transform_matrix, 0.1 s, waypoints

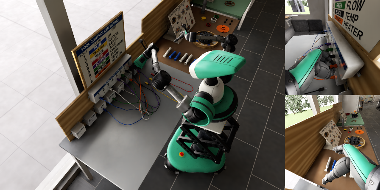R 491 -399 265, 71 1 -71, 1 -100 0, 96, tips 15 -12 123, 21 106 124, 4 106 125, -13 107 122, -28 104 102. L 665 39 214, 61 7 -79, 9 -100 -1, 0, tips 11 -39 122, 15 -61 125, 7 -45 62, -10 -43 56, -22 -42 51. Base. Camera -14 975 1353, 32 -52 -79, -85 -53 0
right matrix: 0.707 0.005 0.707 0.491 0.001 -1.000 0.006 -0.399 0.707 -0.003 -0.707 0.265; gripper: 0.096; thumb: 0.015 -0.012 0.123; index: 0.021 0.106 0.124; middle: 0.004 0.106 0.125; ring: -0.013 0.107 0.122; little: -0.028 0.104 0.102
left matrix: 0.783 0.091 0.615 0.665 0.064 -0.996 0.066 0.039 0.618 -0.012 -0.786 0.214; gripper: 0.000; thumb: 0.011 -0.039 0.122; index: 0.015 -0.061 0.125; middle: 0.007 -0.045 0.062; ring: -0.010 -0.043 0.056; little: -0.022 -0.042 0.051
base: 0.000 0.000 0.000

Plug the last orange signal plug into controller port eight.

right matrix: 0.713 0.002 0.702 0.494 0.000 -1.000 0.003 -0.400 0.702 -0.002 -0.713 0.264
left matrix: 0.783 0.069 0.618 0.673 0.048 -0.998 0.051 0.037 0.620 -0.010 -0.784 0.210; thumb: 0.020 -0.070 0.107; index: 0.023 -0.027 0.107; middle: 0.007 -0.045 0.063; ring: -0.011 -0.043 0.056; little: -0.022 -0.042 0.050
base: 0.000 0.000 0.001
